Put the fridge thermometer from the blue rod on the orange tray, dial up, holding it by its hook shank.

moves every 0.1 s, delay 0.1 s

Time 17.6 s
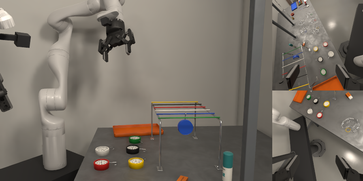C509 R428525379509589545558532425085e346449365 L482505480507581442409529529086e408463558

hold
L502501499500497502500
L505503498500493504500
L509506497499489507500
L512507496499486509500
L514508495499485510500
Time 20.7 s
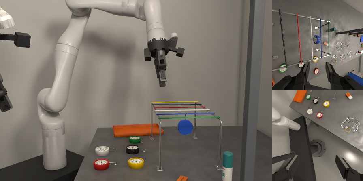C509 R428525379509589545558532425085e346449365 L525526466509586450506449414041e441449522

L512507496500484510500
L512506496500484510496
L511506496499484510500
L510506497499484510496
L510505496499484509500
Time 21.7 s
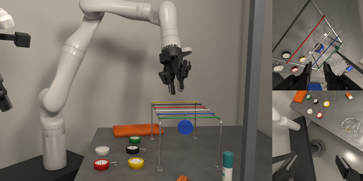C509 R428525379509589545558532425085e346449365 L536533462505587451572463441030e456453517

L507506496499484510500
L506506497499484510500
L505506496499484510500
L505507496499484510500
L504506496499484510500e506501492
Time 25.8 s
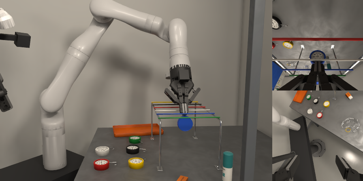C509 R428525379509589545558532425085e346449365 L540550453501586450600500503000e466457511

L500493511
L500485508
L500477505e494496497
L499468502e493495494
L500462501e494496495
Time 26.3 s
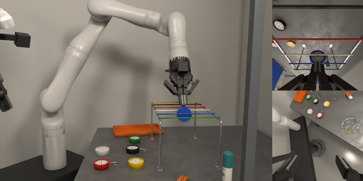C509 R428525379509589545558532425085e346449365 L540539457502586450600500503000e463455511

L500463501e496497496
L500470501
L500484500
L500496500
hold
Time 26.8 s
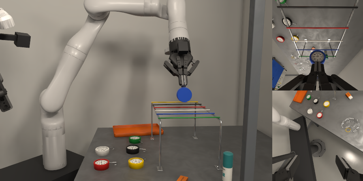C509 R428525379509589545558532425085e346449365 L540527457501586450600500503000e461454510

hold
L490497507505501500500
L478495514510501500500
L468494521514500499500
L463497527518500499500e462483480
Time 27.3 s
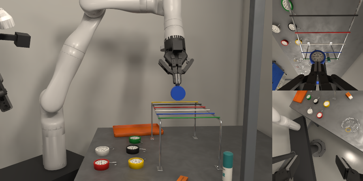C509 R428525379509589545558532425085e346449365 L532525463501592461600499502000e453450507

L463499530519501499500e463485483
L464501528519501500500e466489488
L465506530520501500500
L466508529520501500500
L468511529519501500500
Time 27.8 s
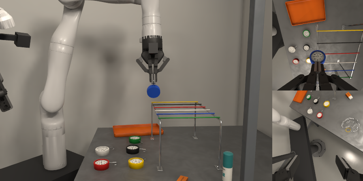C509 R428525379509589545558532425085e346449365 L512527479502600495600497500000e433444499

L471514529519501500500
L473516529520501500500
L474518527520501499500
L476521525519501499500
L478524525519500499500
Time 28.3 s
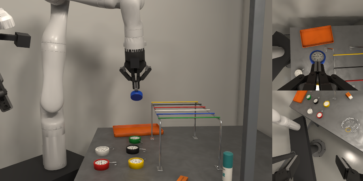C509 R428525379509589545558532425085e346449365 L498535493503596527600497498000e423442495

L481527524519500499500
L483528522519501499500e512501498
L486527518517501500500
L488526515516501500500
L491526513515501500500
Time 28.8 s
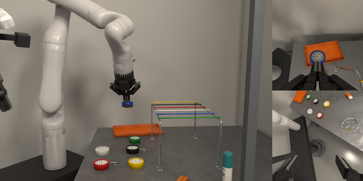C509 R428525379509589545558532425085e346449365 L488551506505580560600497496000e430443494

L493526511514501500500
L494527510513501500500
L496527508513501499500e552518485
L497528508513501499500e556523478
L498528506513501500500e558530473
